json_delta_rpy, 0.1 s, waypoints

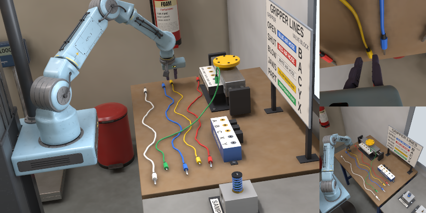R 511 437 42, 0 25 -97, -100 -2 0, 24. Camera 370 -1591 870, 4 90 -43, 99 -9 -11

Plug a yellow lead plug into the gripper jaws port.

{"arm": {"position": {"x": 0.9, "y": 10.0, "z": -10.0}, "rotation": {"roll": -0.2, "pitch": -0.1, "yaw": 0.0}, "grip": 0.35}}
